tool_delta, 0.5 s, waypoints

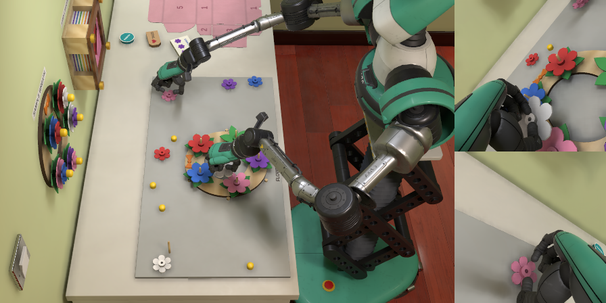R -160 1466 1470, 0 100 -1, -98 0 19, 15, tips 17 26 106, 17 68 108, 6 44 74, -10 40 66, -21 39 60. L 19 1412 1106, 0 100 0, 94 0 -33, 6, tips 18 -31 107, 18 -59 108, 7 -44 70, -9 -41 62, -21 -39 56. Base. Camera 1491, 2 77 64, 100 -2 0

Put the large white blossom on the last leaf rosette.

R500500500500500500501t500500500i500500500m500500500r500500500l501500500 L651486498500500520498t500500499i500502500m500500501r500500500l500500500
